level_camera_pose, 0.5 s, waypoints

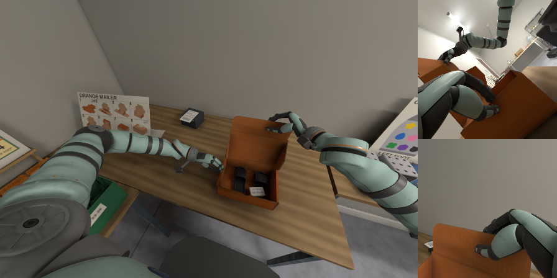R 200 310 367, -65 58 49, 27 -43 86, 10, tips 13 27 105, 18 49 105, 4 49 105. L 29 524 327, 66 73 -20, -69 69 22, 10, tips 13 -28 104, 18 -49 105, 9 -51 105. Base. Camera 1426, -2 71 70, 100 3 0
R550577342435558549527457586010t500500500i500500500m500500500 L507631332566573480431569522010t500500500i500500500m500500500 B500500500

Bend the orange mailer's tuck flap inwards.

R550578342435558549527457586000t501513496i499490497m500494498 L507634331564574480429567522000t500501501i499500500m495519492
